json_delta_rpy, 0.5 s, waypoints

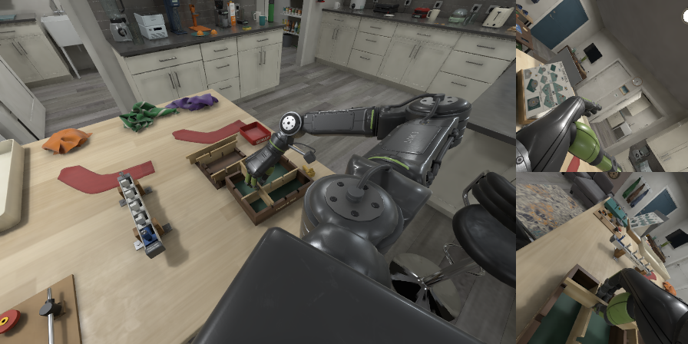R 286 -419 89, 12 -1 -99, 41 91 4, 2, tips 15 40 124, 23 56 125, 6 57 125, -10 43 56, -22 42 51. L 505 139 530, 73 -67 8, -68 -74 2, 96, tips 15 12 123, 21 -106 124, 4 -106 125, -13 -107 122, -28 -104 102. Base. Head -57 46. Camera 64 -69 585, 37 -58 -72, -84 -54 0

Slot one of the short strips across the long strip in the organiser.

{"right": {"position": {"x": 2.6, "y": -1.6, "z": -12.4}, "rotation": {"roll": 1.5, "pitch": 4.0, "yaw": 0.1}, "grip": 0.00, "thumb": {"thumb_x": 1.7, "thumb_y": 9.6, "thumb_z": -3.2}, "index": {"index_x": -1.1, "index_y": -6.0, "index_z": -2.0}, "middle": {"middle_x": -0.3, "middle_y": -5.7, "middle_z": -2.2}, "ring": {"ring_x": -0.3, "ring_y": -0.6, "ring_z": 0.3}, "little": {"little_x": 0.5, "little_y": -0.4, "little_z": 0.3}}, "left": {"position": {"x": 0.7, "y": -0.3, "z": -0.1}}, "base": {"forward": 0.0, "left": 0.1, "turn_left": 0.0}}
